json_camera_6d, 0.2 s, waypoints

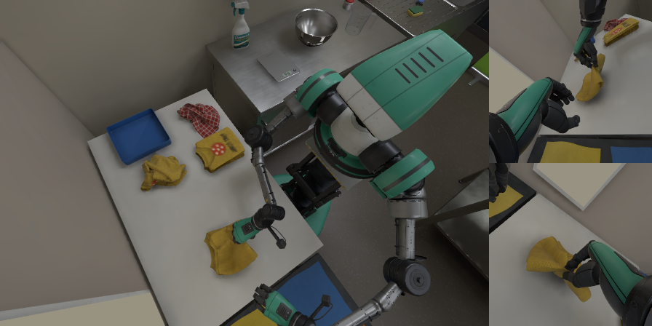R -7 302 943, -9 45 89, -90 35 -27, 0, tips 16 37 125, 20 52 126, 8 50 126, -12 47 122, -28 49 109. L 78 456 833, -32 22 92, 74 66 10, 33, tips 15 -23 124, 21 -71 125, 4 -71 125, -12 -72 122, -27 -73 109. Base. Camera 1916, 5 -43 -90
{"right": {"position": [-0.007, 0.302, 0.943], "rotation": [0.428, 0.822, -0.375, -0.899, 0.345, -0.269], "gripper": 0.000, "thumb": [0.016, 0.037, 0.125], "index": [0.020, 0.052, 0.126], "middle": [0.008, 0.050, 0.126], "ring": [-0.012, 0.047, 0.122], "little": [-0.028, 0.049, 0.109]}, "left": {"position": [0.078, 0.456, 0.833], "rotation": [0.588, -0.716, 0.378, 0.741, 0.663, 0.104], "gripper": 0.033, "thumb": [0.015, -0.023, 0.124], "index": [0.021, -0.071, 0.125], "middle": [0.004, -0.071, 0.125], "ring": [-0.012, -0.072, 0.122], "little": [-0.027, -0.073, 0.109]}, "base": [0.000, 0.000, 0.000]}

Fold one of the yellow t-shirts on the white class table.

{"right": {"position": [-0.014, 0.295, 0.921], "rotation": [0.428, 0.823, -0.374, -0.901, 0.355, -0.252], "gripper": 0.000, "thumb": [0.019, 0.074, 0.107], "index": [0.019, 0.032, 0.117], "middle": [0.005, 0.040, 0.121], "ring": [-0.012, 0.047, 0.121], "little": [-0.027, 0.049, 0.109]}, "left": {"position": [0.078, 0.456, 0.833], "rotation": [0.588, -0.716, 0.378, 0.741, 0.663, 0.104], "gripper": 0.033, "thumb": [0.015, -0.023, 0.124], "index": [0.021, -0.071, 0.125], "middle": [0.004, -0.071, 0.125], "ring": [-0.012, -0.072, 0.122], "little": [-0.027, -0.074, 0.109]}, "base": [0.000, 0.000, 0.000]}
